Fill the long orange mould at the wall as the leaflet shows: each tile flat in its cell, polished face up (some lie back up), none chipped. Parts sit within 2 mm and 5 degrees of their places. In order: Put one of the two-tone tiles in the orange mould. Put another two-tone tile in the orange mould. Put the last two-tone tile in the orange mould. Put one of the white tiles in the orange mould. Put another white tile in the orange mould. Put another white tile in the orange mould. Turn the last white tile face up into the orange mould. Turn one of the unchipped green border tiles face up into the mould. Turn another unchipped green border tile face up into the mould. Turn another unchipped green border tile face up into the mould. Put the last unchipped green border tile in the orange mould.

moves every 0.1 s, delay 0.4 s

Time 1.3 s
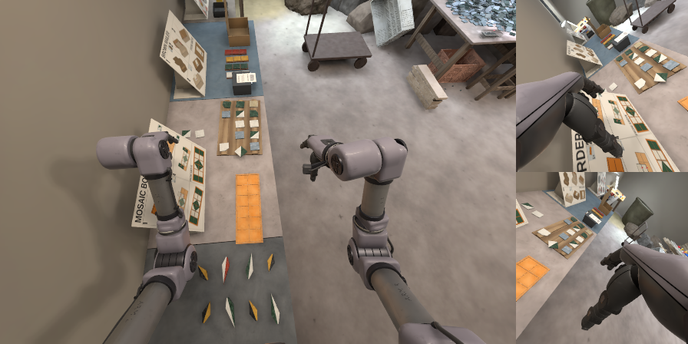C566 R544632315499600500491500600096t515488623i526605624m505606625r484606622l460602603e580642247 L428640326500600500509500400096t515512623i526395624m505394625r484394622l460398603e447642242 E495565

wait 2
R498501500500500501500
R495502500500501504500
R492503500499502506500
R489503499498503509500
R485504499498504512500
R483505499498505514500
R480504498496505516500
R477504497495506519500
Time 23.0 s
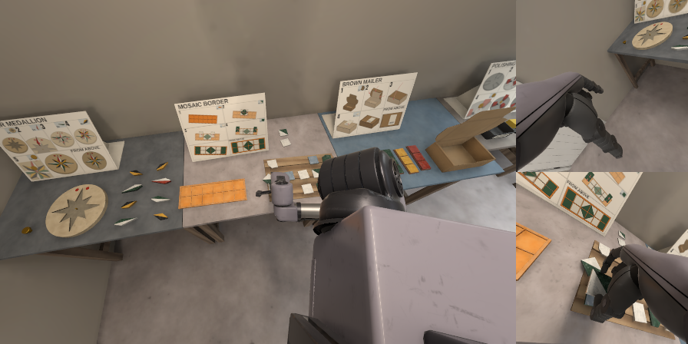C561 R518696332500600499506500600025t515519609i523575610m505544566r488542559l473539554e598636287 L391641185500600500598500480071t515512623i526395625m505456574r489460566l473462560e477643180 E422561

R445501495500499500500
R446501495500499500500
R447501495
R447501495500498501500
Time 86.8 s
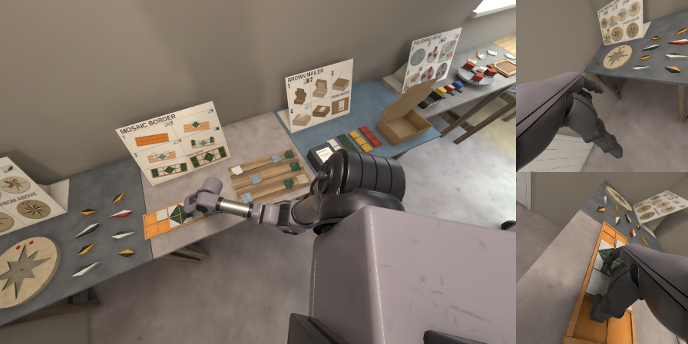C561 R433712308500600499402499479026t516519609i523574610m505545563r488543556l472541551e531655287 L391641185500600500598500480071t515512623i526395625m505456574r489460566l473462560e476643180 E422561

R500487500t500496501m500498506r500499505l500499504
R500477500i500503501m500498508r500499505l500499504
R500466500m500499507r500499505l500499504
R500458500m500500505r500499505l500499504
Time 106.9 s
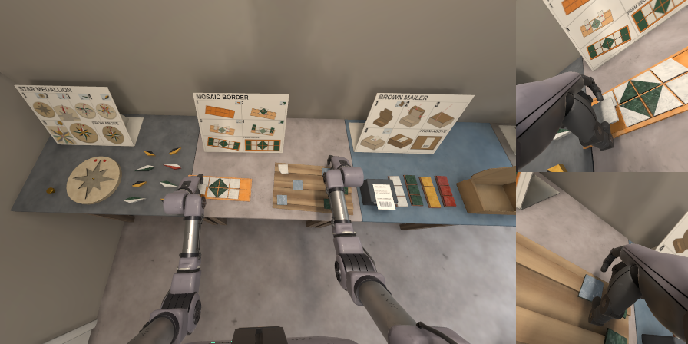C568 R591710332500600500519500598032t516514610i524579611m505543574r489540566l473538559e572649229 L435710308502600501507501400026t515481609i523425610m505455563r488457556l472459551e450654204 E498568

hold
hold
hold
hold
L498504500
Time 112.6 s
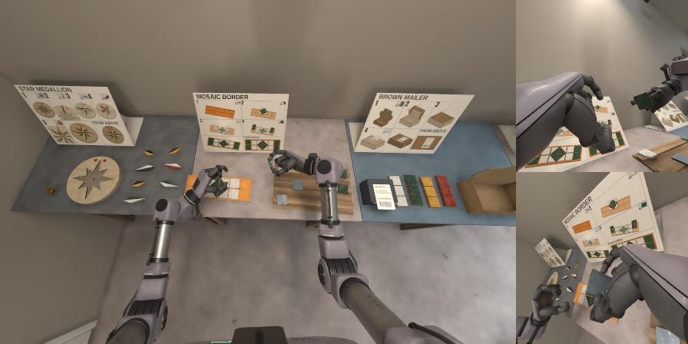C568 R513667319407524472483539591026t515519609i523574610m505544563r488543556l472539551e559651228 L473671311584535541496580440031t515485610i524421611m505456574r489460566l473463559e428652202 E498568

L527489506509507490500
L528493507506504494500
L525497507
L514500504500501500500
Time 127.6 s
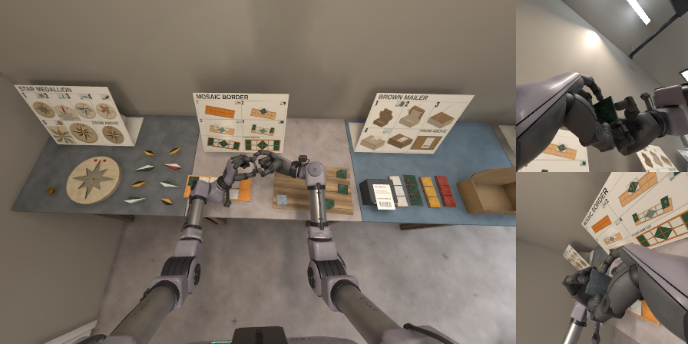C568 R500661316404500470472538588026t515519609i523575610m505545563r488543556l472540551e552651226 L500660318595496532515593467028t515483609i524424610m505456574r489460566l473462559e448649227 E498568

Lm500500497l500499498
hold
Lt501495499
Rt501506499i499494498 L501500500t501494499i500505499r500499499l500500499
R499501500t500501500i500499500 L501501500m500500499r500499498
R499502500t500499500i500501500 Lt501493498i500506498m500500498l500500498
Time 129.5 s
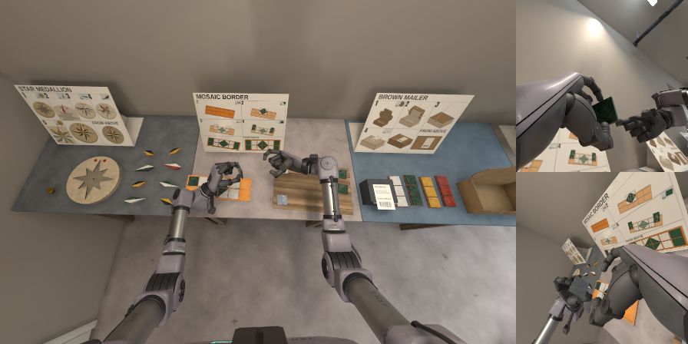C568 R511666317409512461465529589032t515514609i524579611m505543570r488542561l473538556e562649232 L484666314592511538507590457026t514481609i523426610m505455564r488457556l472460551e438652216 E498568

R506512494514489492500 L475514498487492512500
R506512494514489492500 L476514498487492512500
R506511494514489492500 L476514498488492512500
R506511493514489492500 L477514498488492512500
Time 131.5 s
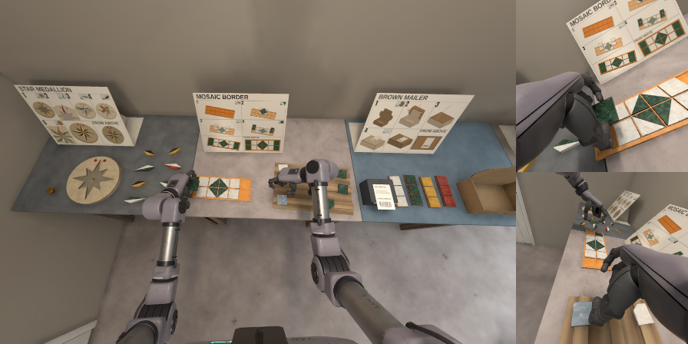C568 R527695302480594474409492540032t516514609i524578611m505543574r489540566l473538559e555650229 L428700310514598515500515401025t515481609i523426610m505455562r488457556l472460551e435653199 E498568

R504519493511492494500 L499524498
R503524496506495496500 L500511499499500501500
R502520498
R501510500501500499500
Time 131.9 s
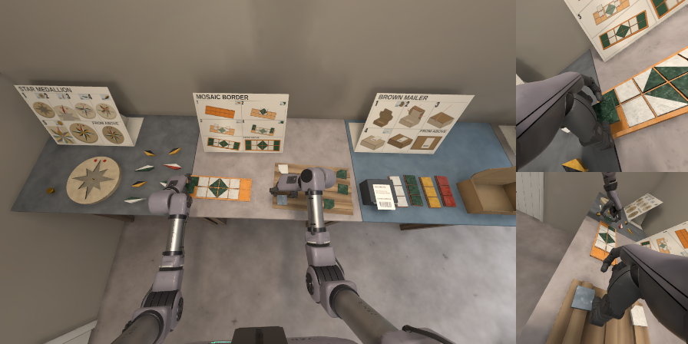C568 R531701299495600492403497523032t516514609i524578611m505543574r489540566l473538559e551651222 L420712309501600502508502400026t515481609i523425610m505455562r488457556l472460551e437653205 E498568

hold
hold
hold
hold
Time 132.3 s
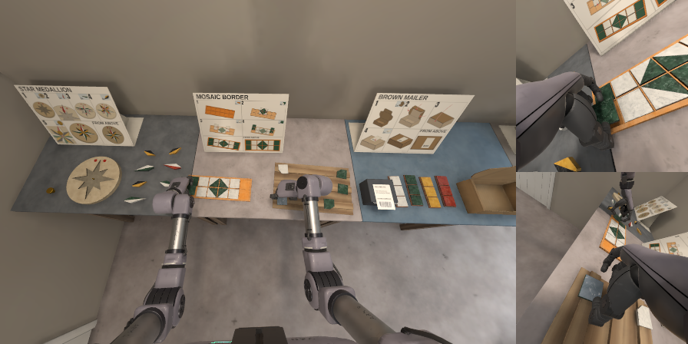C568 R532710297500600500401500516032t516514609i524578611m505543574r489540566l473538559e549652218 L420716309500600500508500400026t515481609i523425610m505455562r488457556l472460551e438653207 E498568

L500504499
L501508499
L501509500
L500506500
L500503500
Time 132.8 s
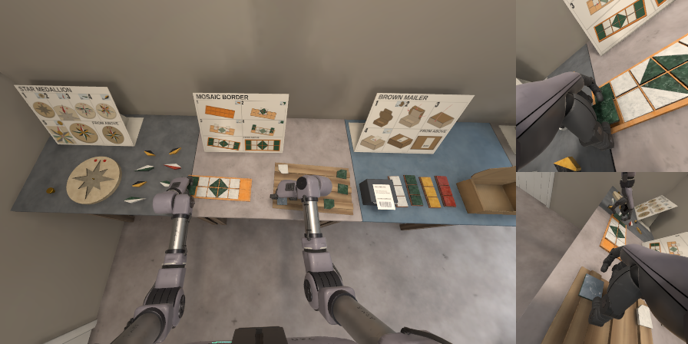C568 R532710298500600500401500517032t516514609i524578611m505543574r489540566l473538559e549652218 L420716309500600500508500400026t515481609i523425610m505455562r488457556l472460551e439653207 E498568

L500501500
hold
hold
R499510499 Lt501494499i499506499
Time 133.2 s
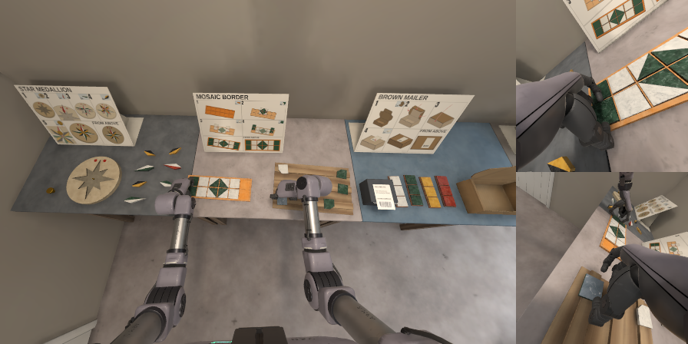C568 R532710298500600500401500517032t516514609i524578611m505543574r489540566l473538559e549652218 L420719309500600500508500400026t515481609i523425610m505455562r488457556l472460551e439653208 E498568

R499519499 L500499500t500499500i500501500
R499519500 Lt500501500i500499500
R500513500 L500499500
R500507500 L500498500t500502500i500498500
L500497500t500504500i500496501m500501504r500501503l500501503
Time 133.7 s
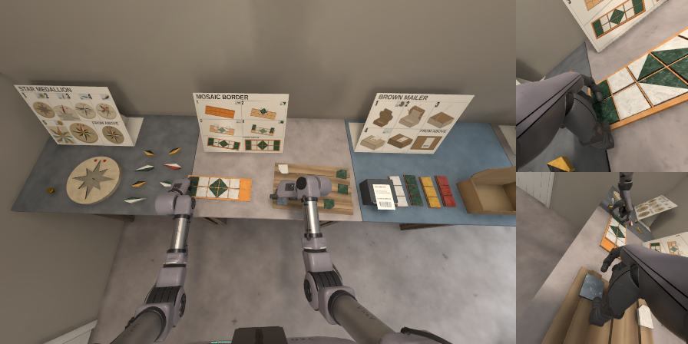C568 R532712297500600500401500517032t516514609i524578611m505543574r489540566l473538559e549652218 L420720309500600500508500400026t515481609i523426610m505455562r488457556l472460551e439653208 E498568

Lt500504501i500497501m500502507r500502506l500501504
Lm500502508r500503507l500501504
Lm500500506r500502506l500501504
Lm500499505r500501504l500501504
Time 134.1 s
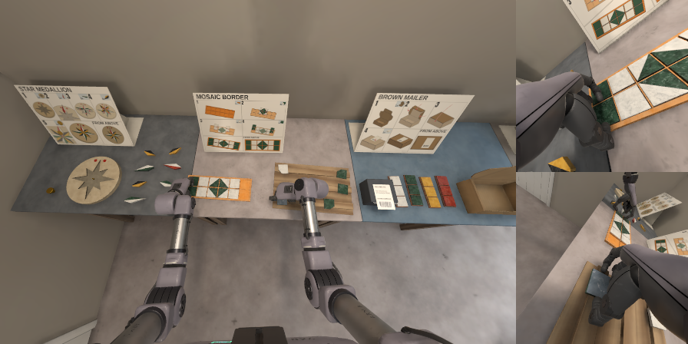C568 R532718297500600500401500517032t516514609i524578611m505543574r489540566l473538559e549652219 L420719309500600500508500400027t515482609i524425610m505455562r488457556l472460551e439653208 E498568

Rt500502499i500498499 Lr500500503l500501504
Rt500506499i500495499 Ll500501503
Lm500500501
hold
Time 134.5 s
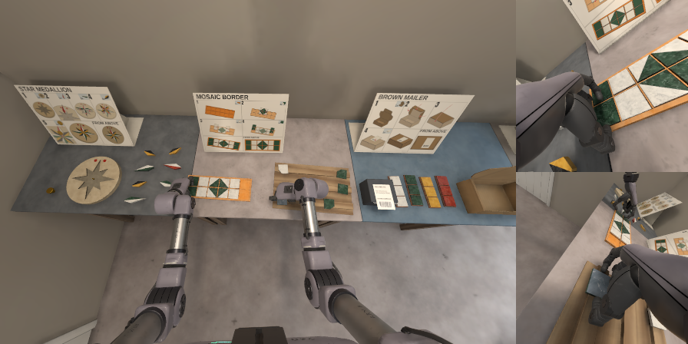C568 R532718297500600500401500517032t516514609i524578611m505543574r489540566l473538559e549652219 L420718309500600500508500400031t515486610i524422611m505457571r489460563l473461555e439653208 E498568

Ri500498499
Rt500505499i499495498m500500498r500500498l500500499
R500498500m500500497r500500497l500500498 L500497500
R500486500m500500497 L500486500
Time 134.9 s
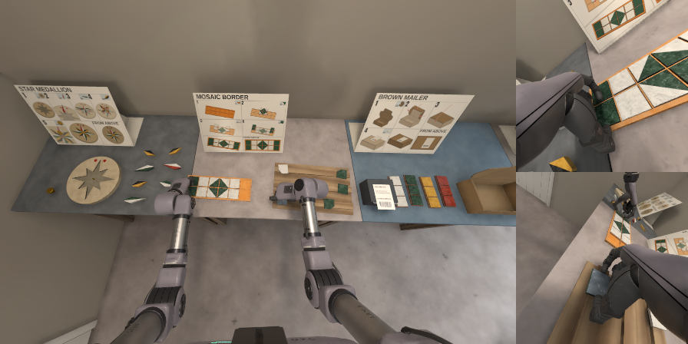C568 R532718297500600500401500517027t516518609i523575610m505543574r489540566l473538559e549652219 L420718309500600500508500400032t515486610i524422611m505456574r489460566l473462559e439653208 E498568

R500473500499500500500t501506499i500495499m500500497r500501497l500500498 L502474499501501499500
R497464503495503502500i500494499m500500497l500500498 L508468500505503495500
R494461506491506505500t501507498i499493498m500500497r500501498l500500498 L515466500508505491500
R492470508489509507500t501508498i499492497m500500497r500501498l500501498 L519473500510507489500
R492481508487510508500 L521480500511508488500
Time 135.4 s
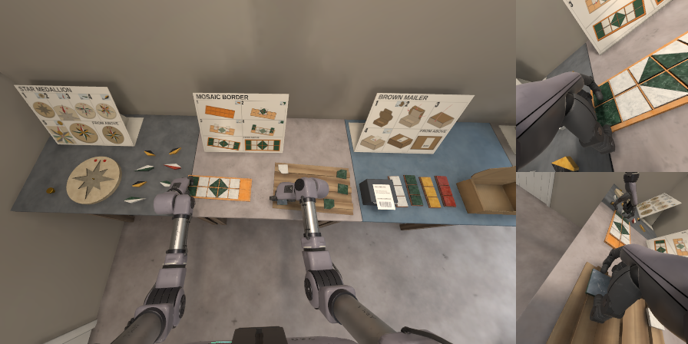C568 R532715297500600500401500517025t515518609i523574610m505544572r489540563l473538557e549652219 L421716309500600500508500400031t515486610i524422611m505457574r489460566l473462560e439653207 E498568

R492486507486510508500t501510498i499491497m500500497r500501497l500501498 L521484500512508487500
R491486508486510508500 L522484500512508487500
R491487508486511508500t501511497i499489496m500501498r500501497l500501498 L522484500512508487500
R492487508487511508500 L521485500512507487500
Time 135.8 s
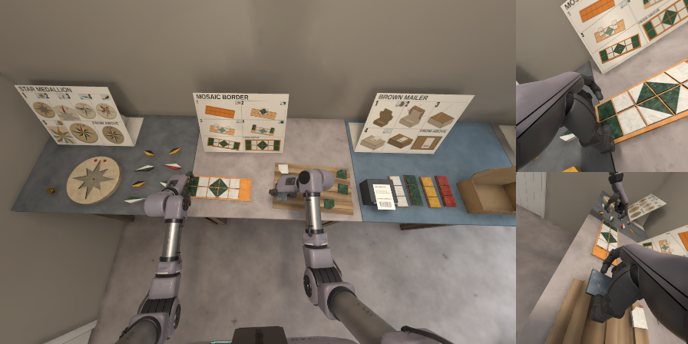C568 R529700299494599490403496525025t515519609i523574610m505544568r488541561l473538555e549651222 L427702309511599511501511401032t515486610i524422611m505457574r489460566l473462560e436653200 E498568

R492487507487511508500t502512497m500501498l500501498 L521485500512507487500
R491487508487511508500 L522484500512508487500
R491488508486511509500 L522484501512508487500
R491487508486511509500 L521485501512508487500
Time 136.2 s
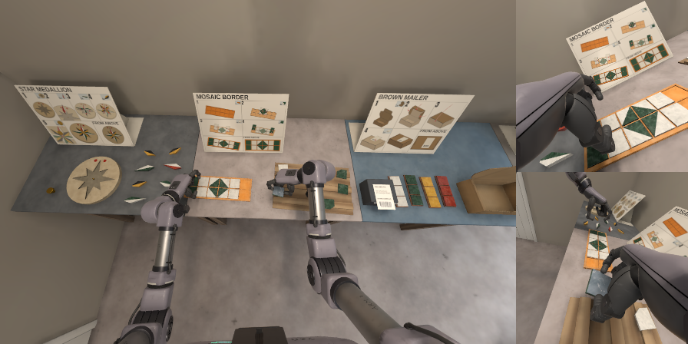C568 R525694302479593471409493541025t515519609i523574610m505544565r488542558l473539553e552650229 L437695310530592525493528404032t515486610i524422611m505457574r489460566l473462560e432652195 E498568

R492488507487511508500 L521486501512508487500
R491488506487511508500 L521486501512508487500
R491487506487511508500 L522485502512508487500
R492488507487511508500 L522485502511508487500
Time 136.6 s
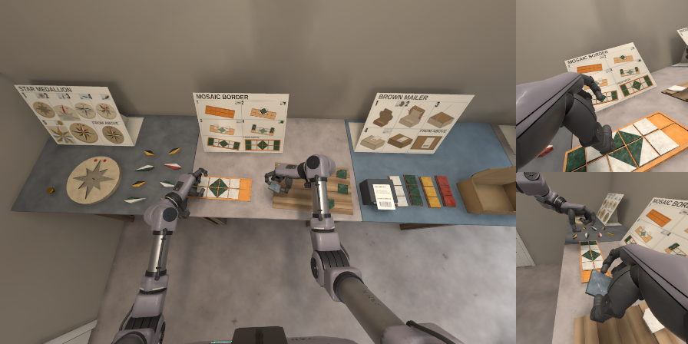C568 R520688304462583458418492557026t515519609i523574610m505545564r488543557l472540551e555649233 L447687310549579536489546412032t515486610i524422611m505457574r489460566l473462560e428651192 E498568

R492488507486511508500 L522484502512509487500
R491488506486511508500 L521485502512508487500
R491488506487511508500 L521485503512508487500
R492489505487510508500 L522485502512508488500
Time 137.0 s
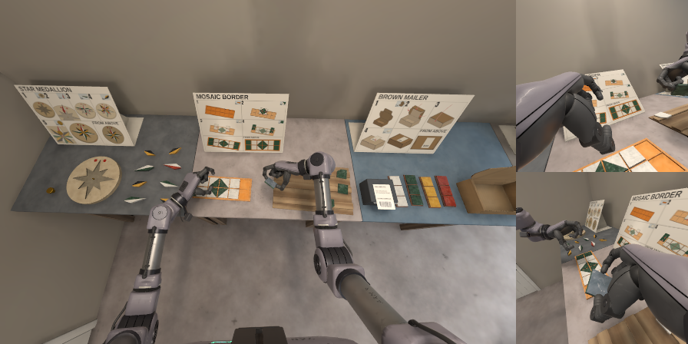C568 R516682307446568450430496571026t515519609i523574610m505545563r488543557l472540551e557648235 L457681311567562542489563423032t515486610i524422611m505457574r489460566l473462560e424650194 E498568

R492488505487510508500 L522485502512508488500
R491488506487511508500 L522485502512508487500
R490488506487511508500 L522486503511508487500
R490488505486511508500 L523486503511508488500
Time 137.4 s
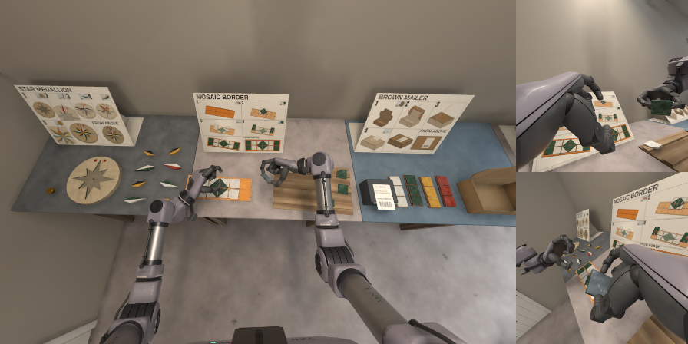C568 R511676310430550448442504582026t515519609i523574610m505545563r488543557l472540551e558648235 L468673311581541542494577437032t515486610i524422611m505457574r489460566l473462560e424651200 E498568

R491488505486511508500 L528486504511508489500
R491488504487511508500 L531489506509507491500
R491488505487511508500 L529493507505504494500
R491489504487510508500 L524497507502502498500
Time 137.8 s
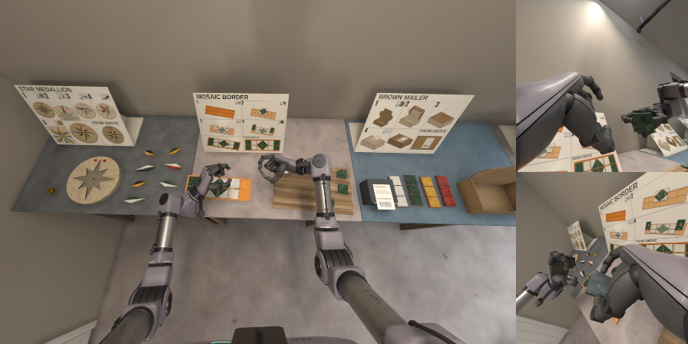C568 R507670312418530452455515588026t515519609i523574610m505545563r488543557l472540551e557649233 L478666312591517537503588452032t515486610i524422611m505457574r489460566l473462560e431652210 E498568

R492491503490508506500 L514500504
R494493502492506505500 L505500501
R496496501496504503500
hold
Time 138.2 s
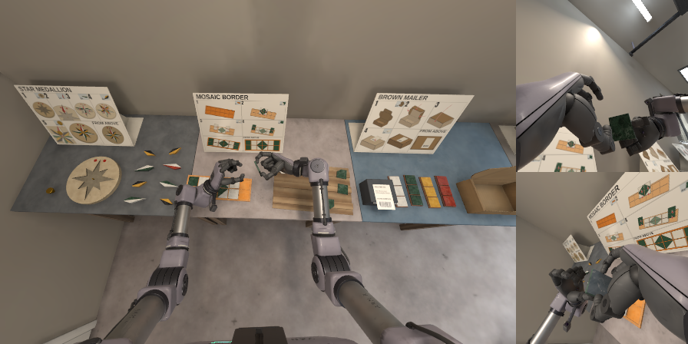C568 R502664315408511462467529590026t515519609i523574610m505545563r488543557l472540551e554650229 L490660314595500530512592463032t515486610i524422611m505457574r489460566l473462560e441651221 E498568

hold
hold
hold
L508501504502499499500
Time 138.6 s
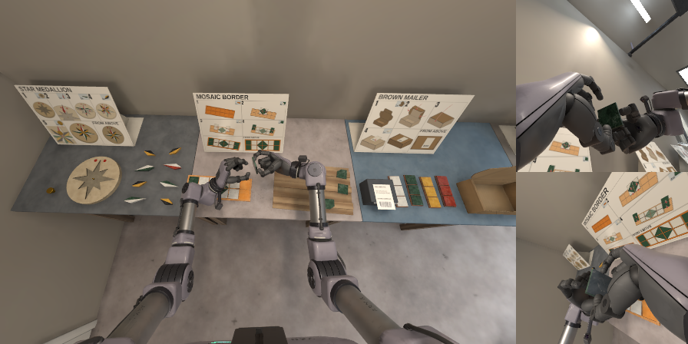C568 R500661316404500471473538588026t515519609i523574610m505545563r488543557l472540551e552651226 L494660315596500529511592463032t515486610i524422611m505457574r489460566l473462560e443651223 E498568

L515501508503498499500
R501500501 L517499508502499499500
L512500504
hold
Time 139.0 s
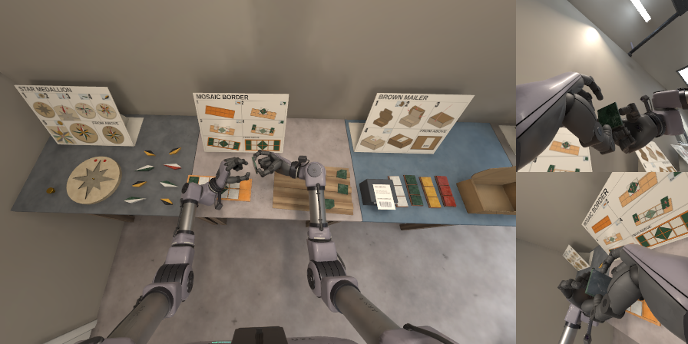C568 R500661316404500471473538589026t515519609i523574610m505545563r488543557l472540551e552651226 L494660315596500529511592464032t515486610i524422611m505457574r489460566l473462560e443651222 E498568

L501500500
L500500500
hold
Lt500498499i500502499
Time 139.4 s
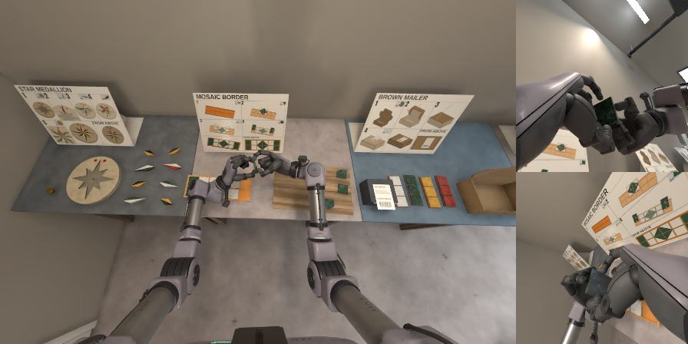C568 R500661316404500471473538589026t515519609i523574610m505545563r488543557l472540551e552651226 L500660318595498530513593466032t515486610i524422611m505457574r489460566l473462560e447650227 E498568

Lt500495499i499505499
hold
Lt500496499
Lt501499500i500503499
Lt501497499i500504498m500500498r500500498l500500498
Lm500500497r500500497
Lt500495499i499506499m500500497l500500497
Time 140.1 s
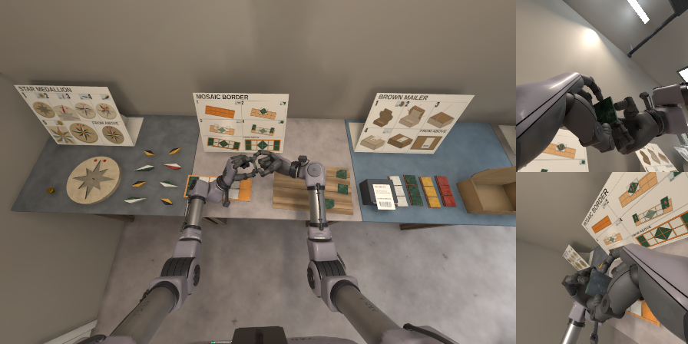C568 R500661316404500471473538589026t515519609i523574610m505545563r488543557l472540551e552651226 L500660318595498530513593466027t515483609i523425610m505457574r489460566l473462560e448650227 E498568

Lm500500497r500499498
Lr500499498l500499498
Rt503512496m500500499r500500499 Lm500500498
Rt502509498i499491498
Rt501503499i500497499m500501500
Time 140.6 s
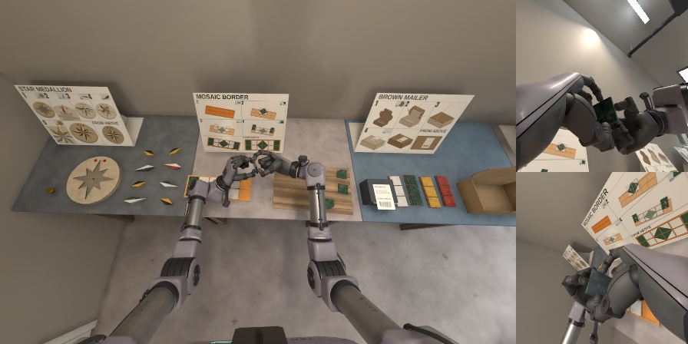C568 R500661316404500471473538589026t515519609i523574610m505545563r488543557l472540551e552651226 L500660318595498530513593466026t515482609i523426609m505457571r489460563l473462557e448650227 E498568

R499501500t500499500i500501500m500500501r500500501 L501501500
R499502500r500500501 L501502500
Rt500498500
R500501500i500502500 L500501501
R502501500t500496501i500504501 L498501500
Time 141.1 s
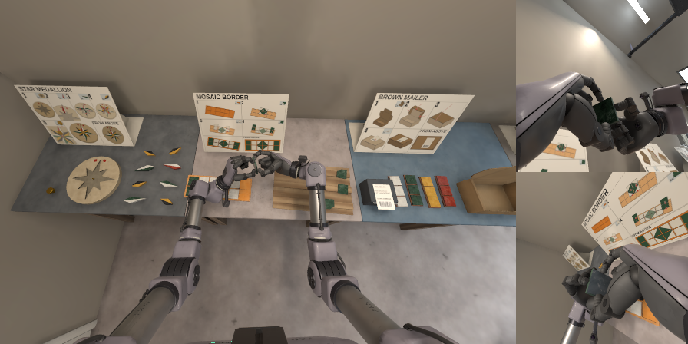C568 R500661316404500471473538589026t515519609i523575610m505545563r488543556l472540551e552651226 L500660318595498530513593466026t515482609i523426610m505457569r489459561l473461556e448650227 E498568

R512501503i500504502 L487501496
R524501506500500498500t500498501i500502501m500499504r500499503l500499503 L476501492499499501500t501494499i500506498m500500499r500500499l500500499
R532498504501500493500m500500506r500499505l500499504 L470500490495497504500t501492498i499508497m500500498r500500498
R536497499503500487500m500500506r500499505l500499504 L468498489491494508500
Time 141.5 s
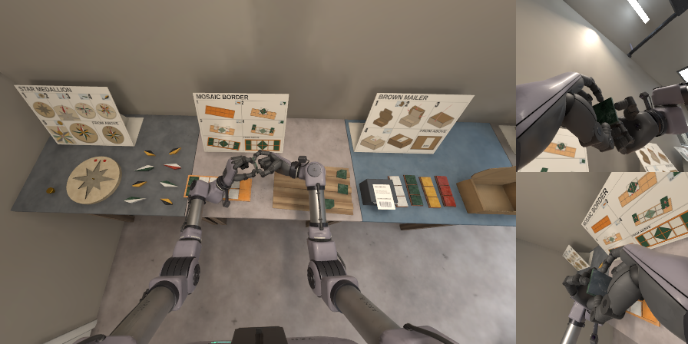C568 R500661316404500471473538589028t515517608i524576610m505545564r488543557l472540551e552651226 L500661318595498530513593466026t515483609i523427610m505457569r489459561l473461556e448649227 E498568

R533497494504500484500t501500500m500500506r500499505l500499505 L472497488489492510500t501491498i499509497m500499498r500499498l500500498
R527496492505501484500m500499505r500499504 L477496490488492510500t501490498i499510497m500499498r500499498l500499498
R525495492505501483500r500499504l500499503 L479496492488491510500
R524496492505500482500 L479496492488491510500t501488497i499511496m500500498r500499498l500499498
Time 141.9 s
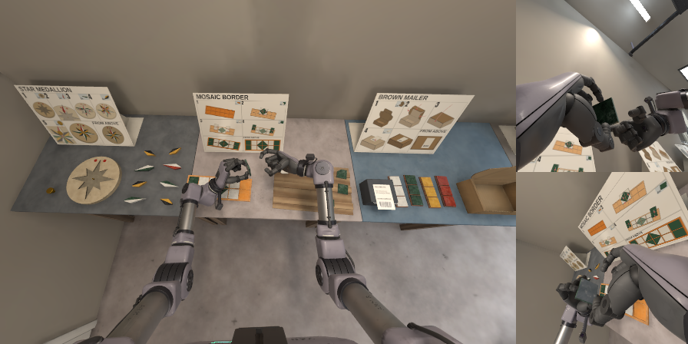C568 R509661318404505471475538589032t515514610i524579611m505544567r488542559l473539554e559651227 L491661315595502532511592463026t515483609i523427610m505456568r488459561l473461555e442651221 E498568

R524496492505500483500 L480497492488491510500
R524495492505500483500l500500501 L480497493488491511500
R524496491505500482500 L481497493488491511500t502488497m500499498r500500499
R524497492505500482500 L480496493488491510500
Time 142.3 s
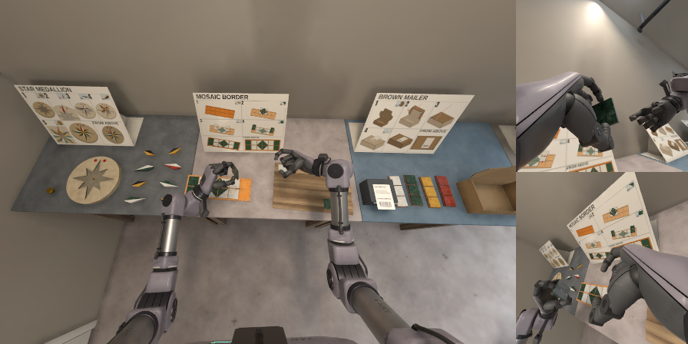C568 R522661315408530473486537592032t516514610i524579611m505543574r489541565l473538558e566651224 L480661311588523541502585448026t515483609i523427610m505456566r488458558l472461553e433652203 E498568

R523497492504500483500 L480496493488491510500
R523496491504500482500 L480497494488491511500
R523497491505500482500 L481498494488491511500
R523497491505500482500 L480498494487491511500
